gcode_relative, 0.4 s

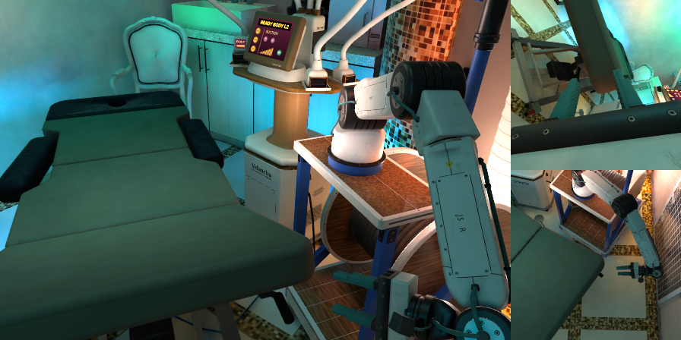R 617 494 909, 52 -82 -24, -15 -36 92, 50. Camera 935 904 1429, -31 -82 -49, -94 35 1

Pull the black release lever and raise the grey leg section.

G91 G1 X-2.3 Y-3.7 Z-83.4 A-10.6 B7.2 C3.3 S50.0
